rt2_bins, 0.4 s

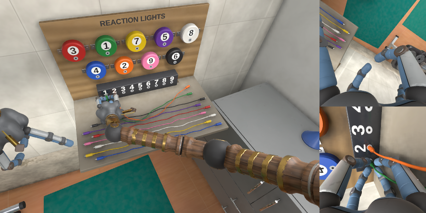R 896 186 39, 95 -1 -33, -23 71 -67, 21, tips 0 -21 178, 19 0 178, 0 20 178, -19 0 178. L 580 477 234, -1 1 -100, -98 18 1, 19, tips 0 20 163, 146 0 158, -1 -19 162, -146 0 158. Base. Camera 169 184 821, 60 -24 -77, -33 -94 4

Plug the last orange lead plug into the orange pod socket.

0 117 128 134 128 128 128 208 128 124 128 132 128 128 128 132 128 124 128 128 127 128 128 128 128 128 230 128 128 128 128 128 128 128 128 128 128 128 128 128 128 128
